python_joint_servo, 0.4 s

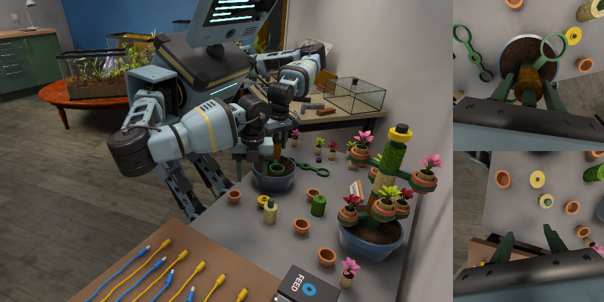R joints 117 55 -76 117 92 -100 118, 462 -256 900, 1 0 -100, 83 56 1, 58. L joints 135 13 -102 109 -80 78 64, 411 -2 866, -1 0 -100, -48 -87 1, 58. Torso joints 332. Base. Camera 800 -826 1373, -52 69 -50, 81 59 -2
right.servo_j([2.043, 0.961, -1.325, 2.042, 1.597, -1.743, 2.055])
right.gripper.move(0.058)
left.servo_j([2.359, 0.235, -1.773, 1.901, -1.398, 1.359, 1.118])
left.gripper.move(0.058)
torso.move(0.332)
base.move(0.000, 0.000, 0.000)

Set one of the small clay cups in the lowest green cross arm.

right.servo_j([2.035, 0.855, -1.323, 1.956, 1.598, -1.733, 2.115])
left.servo_j([2.413, 0.252, -1.713, 1.890, -1.322, 1.420, 1.093])
